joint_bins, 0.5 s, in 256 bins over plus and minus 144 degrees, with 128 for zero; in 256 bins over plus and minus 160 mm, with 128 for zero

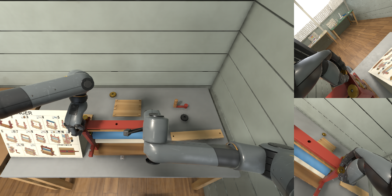R joints 31 37 -73 126 3 -92 86, 424 -10 285, -1 0 -100, 100 -1 -1, 15, tips 15 30 123, 25 64 124, 6 60 123, -14 43 56. L joints 49 67 -65 107 98 -105 -141, 425 297 286, 0 0 -100, 98 -19 0, 15, tips 18 -30 123, 25 -60 124, 6 -64 124, -14 -43 56. Torso joints 860. Base. Head 0 50. Camera 127 0 850, 64 0 -77, 0 -100 0

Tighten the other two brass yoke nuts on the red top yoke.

126 119 130 122 125 114 141 1 128 128 128 128 128 128 128 128 128 128 128 128 128 128 128 128 128 128 128 0 127 132 129 128 126 129 128 126 129 128 128 128 128 128 128 128 128 128
